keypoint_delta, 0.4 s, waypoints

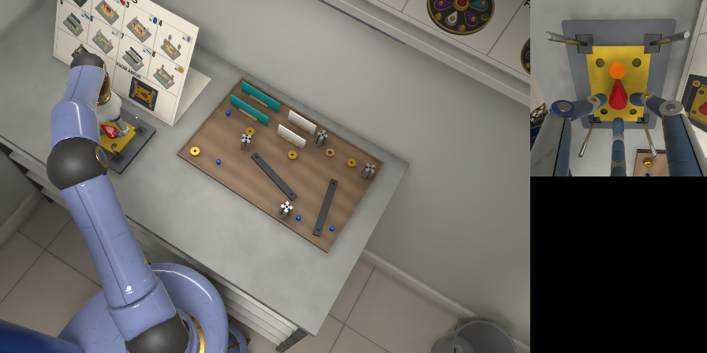R -319 1172 641, -2 100 -1, 88 2 47, 39, tips 0 -28 147, 24 13 147, -24 13 146. Base. Camera 2079, 7 91 40, 100 -7 0

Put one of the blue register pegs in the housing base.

R505446499495500497503500501t500500500i500500500m500500500
